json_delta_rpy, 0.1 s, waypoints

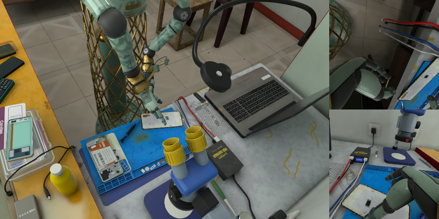R 403 -27 820, 23 52 -82, 91 -40 0, 61, tips 13 -11 103, 13 88 104, 5 36 62. L 283 -5 766, 85 -53 0, 0 0 100, 22, tips 13 -22 105, 18 -56 105, 3 -57 105. Camera 798 -366 1534, -45 40 -80, 54 83 11

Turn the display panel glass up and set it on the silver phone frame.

{"right": {"position": {"x": 0.2, "y": 0.0, "z": -30.0}, "rotation": {"roll": 0.0, "pitch": -0.1, "yaw": -0.3}, "thumb": {"thumb_x": 0.0, "thumb_y": -0.1, "thumb_z": 0.3}, "index": {"index_x": 0.0, "index_y": 1.1, "index_z": -0.1}, "middle": {"middle_x": 0.0, "middle_y": 0.0, "middle_z": 0.1}}, "left": {"position": {"x": 0.2, "y": 0.0, "z": 0.0}, "rotation": {"roll": 0.1, "pitch": -0.1, "yaw": -0.2}, "grip": 0.26, "index": {"index_x": 0.1, "index_y": -0.1, "index_z": 0.1}, "middle": {"middle_x": -0.3, "middle_y": -0.2, "middle_z": 0.3}}}
